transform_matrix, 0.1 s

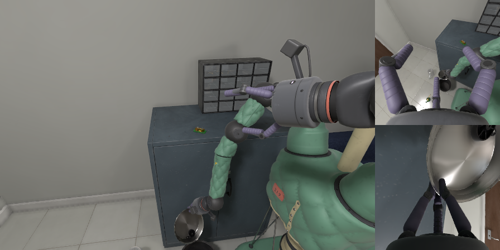R 519 -248 535, 42 -49 -77, 17 87 -46, 8. L 437 62 1284, 47 -82 -31, -75 -56 36, 102. Camera 607 418 1436, -11 -88 -47, -99 14 -2
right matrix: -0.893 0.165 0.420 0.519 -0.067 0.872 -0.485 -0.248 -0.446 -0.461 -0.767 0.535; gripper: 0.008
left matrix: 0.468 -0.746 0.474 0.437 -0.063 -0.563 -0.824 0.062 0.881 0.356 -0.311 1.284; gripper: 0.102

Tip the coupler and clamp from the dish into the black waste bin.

right matrix: -0.867 0.193 0.459 0.513 -0.114 0.821 -0.560 -0.234 -0.485 -0.538 -0.690 0.547; gripper: 0.001
left matrix: 0.467 -0.746 0.475 0.437 -0.063 -0.564 -0.824 0.062 0.882 0.355 -0.310 1.284
